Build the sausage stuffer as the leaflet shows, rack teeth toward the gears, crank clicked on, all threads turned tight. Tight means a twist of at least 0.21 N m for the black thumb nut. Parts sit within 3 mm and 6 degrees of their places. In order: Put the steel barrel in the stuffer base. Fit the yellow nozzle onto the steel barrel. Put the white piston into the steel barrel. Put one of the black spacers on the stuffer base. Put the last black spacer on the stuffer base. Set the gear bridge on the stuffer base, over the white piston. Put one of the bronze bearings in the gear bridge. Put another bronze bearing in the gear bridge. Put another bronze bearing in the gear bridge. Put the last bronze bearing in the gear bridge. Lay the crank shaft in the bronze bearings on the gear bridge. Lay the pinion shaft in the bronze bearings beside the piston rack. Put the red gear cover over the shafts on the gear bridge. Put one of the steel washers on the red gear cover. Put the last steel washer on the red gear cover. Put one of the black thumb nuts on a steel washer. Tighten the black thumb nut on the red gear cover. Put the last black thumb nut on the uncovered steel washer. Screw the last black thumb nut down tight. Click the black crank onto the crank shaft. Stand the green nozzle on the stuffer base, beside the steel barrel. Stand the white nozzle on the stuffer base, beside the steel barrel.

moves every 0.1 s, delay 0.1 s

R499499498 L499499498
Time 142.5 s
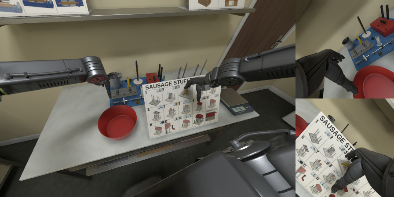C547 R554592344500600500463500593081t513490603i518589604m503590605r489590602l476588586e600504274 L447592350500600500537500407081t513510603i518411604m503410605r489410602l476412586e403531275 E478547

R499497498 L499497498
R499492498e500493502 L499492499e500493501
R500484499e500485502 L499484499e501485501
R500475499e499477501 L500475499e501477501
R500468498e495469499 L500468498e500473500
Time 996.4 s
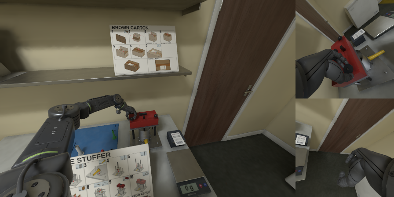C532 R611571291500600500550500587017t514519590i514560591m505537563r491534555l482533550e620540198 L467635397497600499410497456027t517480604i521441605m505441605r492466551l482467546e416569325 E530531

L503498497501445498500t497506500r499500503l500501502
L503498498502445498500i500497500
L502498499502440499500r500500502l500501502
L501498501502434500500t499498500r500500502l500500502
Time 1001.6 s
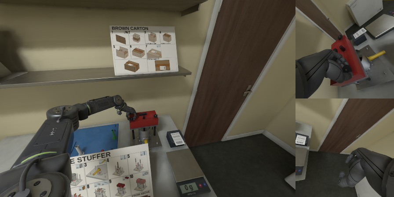C531 R611571291500600500550500587017t514519590i514560591m505537563r491534555l482533550e619540199 L467635397497600499405496468020t517477604i520444605m505443605r491466550l482466545e418572327 E530531

hold
L500498501500505499500t493485495r500499499
hold
hold
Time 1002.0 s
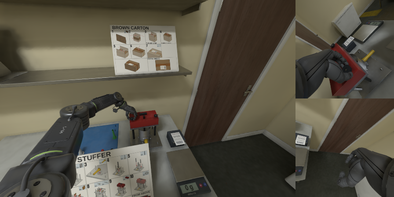C531 R612571291500600500550500587017t514519590i514560591m505537563r491534555l482533550e620540199 L468635397500600500400500494020t517477604i520444605m505444605r491465548l481465543e425573330 E530531

L500498502
hold
Lt493485495m501508497r500499499
L500500500500500500500
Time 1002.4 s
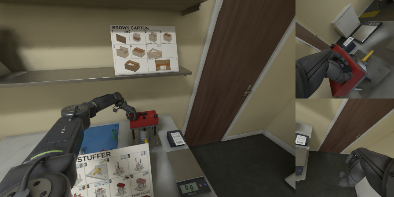C531 R612571291500600500550500587017t514519590i514560591m505537563r491534555l482533550e620540199 L468635397499600499400499495021t516477604i520444605m505444605r492464548l481465543e426573330 E530531

hold
hold
hold
Li499505499m499507498
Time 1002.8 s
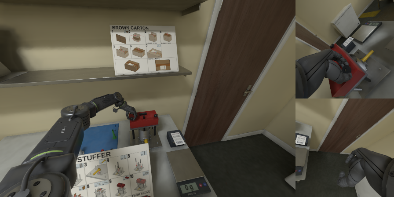C531 R612571291500600500550500587017t514519590i514560591m505537563r491534555l482533550e620540199 L468635397499600499400499495021t514478604i520445605m506443605r492464547l481465543e425573330 E530531

L500498501501499499500t497493498i500503499m500504499
L500497502501495499500t501500500i500499500m501500500
L499498503501475500500t500501500m500499500
L499498502500454501500t500501500i500498500m500498500
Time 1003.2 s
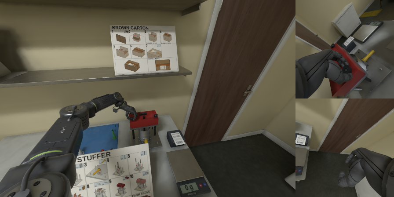C531 R612571291500600500550500587017t514519590i514560591m505537563r491534555l482533550e620540198 L468635397499600500400499492024t515479604i520444605m507443605r492464547l481465543e424573330 E530531

L499498500501443500500t498501500i500498500
L500498498501441499500t499503500i499498500m500497500
L501498496502443498500t499507500i499492500m500493500r500500502l500501503e480481489
L502498497502445498500t499507500i499491500m499493500r500502505
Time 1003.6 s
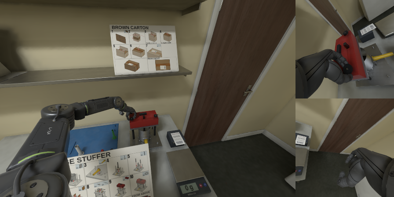C531 R612571291500600500550500587017t514519590i514560591m505537563r491534555l482533550e620540198 L467635397497600498423497437029t514482604i520440605m506440605r492464547l481465543e414568324 E530531

L503498497502445498500t499505500i500494500r500501503
L502498499502441498500t499502500r500502505l501502503
L501497500502434499500t499498500m500501500r500501504l501501504
L500497501503429500500m500501500r500501504
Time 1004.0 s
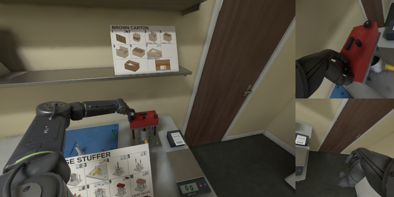C531 R612571291500600500550500587017t514519590i514560591m505537563r491534555l482533550e620540198 L468635396499600497475497403042t513488604i520433605m505434605r492466552l482467547e412565323 E530531

L500497501503426501500t500492499i500503500m500503499r500500501l500499501
L500498500502439501500t500498500m500502500r500500501l500500501
Lt500496500i500508500m500507500
Li500510501m500504501
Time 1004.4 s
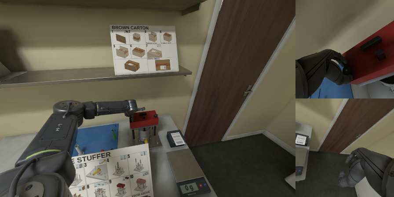C532 R611571291500600500550500587017t514519590i514560591m505537563r491534555l482533550e619540198 L468634397501600500546499411034t513483604i520436605m506436605r492466555l482467550e421567328 E530531

L499499498500495501500t500497500i500505500m500504500
L499499498500513501500t500497500i500504500m500505500
L499500499500537500500t500499500
L499500499500557500500t500495499i500505499m500502499l500500499
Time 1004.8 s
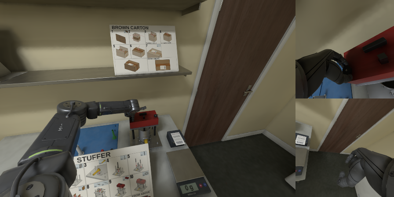C532 R611571291500600500550500587017t514519590i514560591m505537563r491534555l482533550e619540198 L468634397500600500547500412026t513481604i520443606m505442605r492466555l482468550e423568329 E530531

L499500498500569500500t500488497i499508498m500504498r500500498l501500498e465492481
L499499498500570500500t501483495i499509497m499506497
L498498498501566499500t500485496r500500497l501500498
L498498500501561498500t499485496i499510497m500508497l501500498
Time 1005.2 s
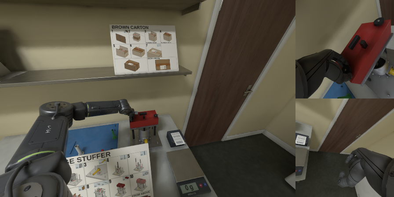C531 R611570291500600500550500587017t514519590i514560591m505537563r491534555l482533550e620540198 L468634396499600498477498403021t514478604i520445605m505443605r492466554l483468548e413565324 E530531

L498498501501558498500r500500498
L498498501501557498500t499486496r500500498l500500498
L498498501501560498500r500500498l500500498
L499498501501565498500
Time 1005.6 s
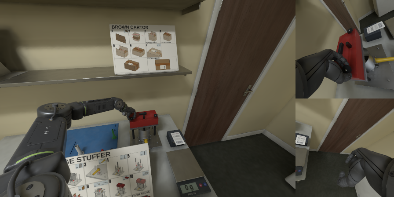C531 R611570291500600500550500587017t514519590i514560591m505537563r491534555l482533550e619540198 L467634397497600498423497437021t514478604i521445605m506443604r492466551l483467546e412566323 E530531

L500498501501560496500t499492498i499505499m500504499
L500498500501541496500t499499500i500501500m500501500r500500501l500500501
L500498500501510497500t499501500i500499500m500499500
L499498500501475499500t498501500m500498500e479491490
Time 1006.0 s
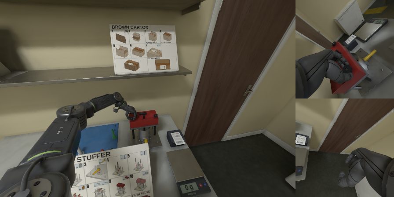C531 R611570291500600500550500587017t514519590i514560591m505537563r491534555l482533550e619540198 L468634397499600500401499489023t516479604i521444606m506443605r492467551l482468546e422572328 E530531

L499498499500451500500t498502500i500498500m500497500
L499498498500442500500t498502500i499498500m500497500
L500498497501442499500t498508500i499491499m500493500r500500501l500500501
L501499498501444498500t498507500i499491499r500500502
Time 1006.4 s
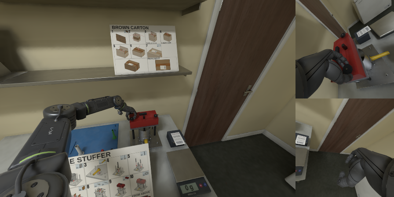C531 R611571291500600500550500587017t514519590i514560591m505537563r491534555l482533550e620540198 L467635397497600499417497444029t515481604i521440606m506439605r492467551l482467546e415569325 E530531

L503499498502445498500i499493499l500500501
L503498499502444498500i499498500r500500502l500500501
L502497500502438499500m499499500l500500501
L500497501502432500500t500498500i500503500m499502500r500500502l500500503
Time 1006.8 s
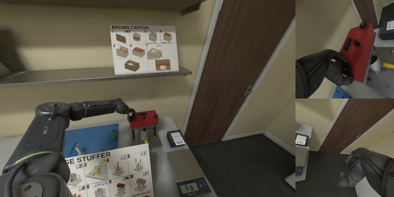C532 R612571291500600500550500587017t514519590i514560591m505537563r491534555l482533550e620540198 L468635396499600498465497407042t513488604i520432605m506434605r492467554l482468548e411565323 E530531

L500497501503427500500t500496500i500502500m500501500l500500502
L500497501503429501500t500491499i500503500m500503500r500499499l500499500
L500498500502448501500t500496500i500504500m500504500r500500501l500499500
Lt500497500i500509500m500509500l500500501
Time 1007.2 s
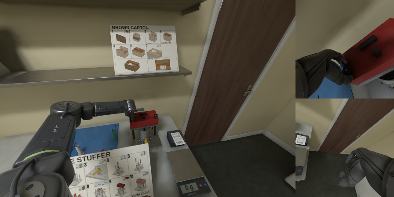C531 R612571291500600500550500587017t514519590i514560591m505537563r491534555l482533550e620540198 L468634397501600499539499408034t513482604i520435605m505436605r492466554l482467549e419567327 E530531

Lt500503501i500506501m500504501
L499500497500501501500m500504500
L498500498500523501500t500499500i500499500m500501500e488495495
L499500498500546501500t500491499i499503499m500504499r500499499l501500499
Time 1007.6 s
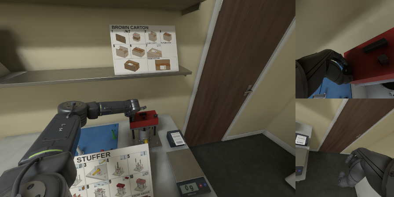C532 R611571291500600500550500587017t514519590i514560591m505537563r491534555l482533550e619540198 L468634397500600500552500414029t513484605i520442606m505442605r492467556l482467550e423568329 E530531

L499500498499563500500t501483496i499507498m500507497r500500497l501500498
L499499498499570500500t501482495i499509498m500509497
L498499498500568499500r500500497l501500498
L498498499501564498500i499508498m500510497l501500498
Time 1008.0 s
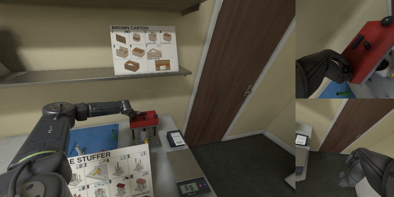C531 R611571291500600500550500587017t514519590i514560591m505537563r491534555l482533550e620540198 L468635396499600498488497401021t514478604i520444605m505443605r492467553l483467549e414567325 E530531

L498498500501560498500t499486496r500500498
L498498501502558498500r500500498l500500498
L498498501502557498500r499500498l500500498
L499498501501562498500
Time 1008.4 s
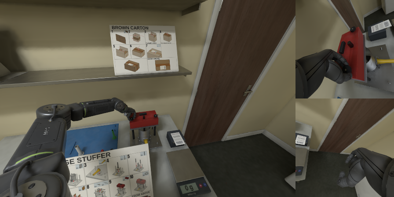C531 R611571291500600500550500587017t514519590i514560591m505537563r491534555l482533550e619540198 L468635396498600498429497430021t515478604i520445605m506444605r492467551l483467546e411567323 E530531

L499498501501566498500t498487496i499506498m499508497r500500498l500500499
L500498500500553497500t498495499i500503499m500503499r501500500
L500498500500531496500t499500500i500501500m500499500l500500501e530507514
L500498500500495498500t498501500i500499500r500500501
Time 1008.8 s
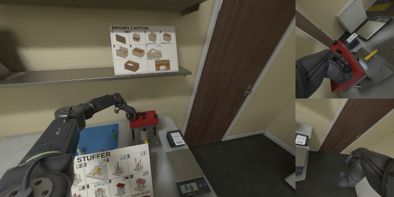C531 R611571291500600500550500587017t514519590i514560591m505537563r491534555l482533550e619540198 L467635397498600500401498486022t517478604i520444605m505444605r492467550l482467545e421573328 E530531

L499499500501464500500t498501500i499498500m500498500
L499498499501446500500t498502500i499498500m500497500
L499498498501441499500t498504500i499496500m500495500
L501498497501442498500t498508500i500493500m500493500r500500502l500500501
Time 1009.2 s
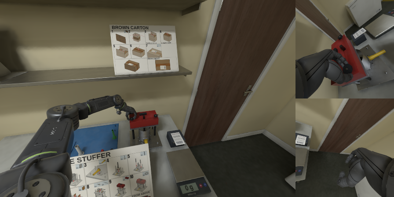C531 R611571291500600500550500587017t514519590i514560591m505537563r491534555l482533550e620540198 L467635397497600499412497453028t515481604i520440605m506441605r492467550l482467546e416570326 E530531

L502498497501444498500i500493500m500494500l500500502e489484494
L503498498502445498500l500500503
L503497499502442499500t499502500i500499500r500500502
L502498500502436499500
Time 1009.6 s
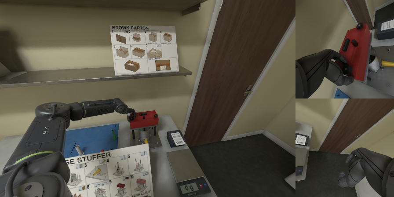C531 R612571291500600500550500587017t514519590i514560591m505537563r491534555l482533550e620540198 L468635396499600498456497410041t514488604i519433605m506434605r492467552l482467548e411566323 E530531

L501497501503430500500t499498500r499499503l500500501
L500497501503426500500t500493500i500502500m500503500r499499501
L500497500503436501500t500498500m500501500r500500501
L500498499502458501500t500496500i500507500m500506500
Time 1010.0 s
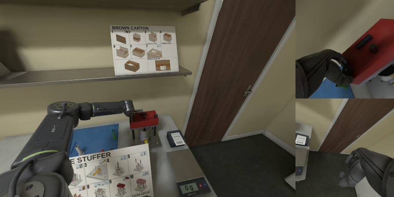C531 R612571291500600500550500587017t514519590i514560591m505537563r491534555l482533550e620540198 L468635397501600499530498405037t513484604i520434605m506435605r491466555l482467550e417567327 E530531

Lt499496500i500510500
Li500505500m500505500
L498500498499509501500t500496500i500505500m500505500
L498500499499532501500t500496500m500505500
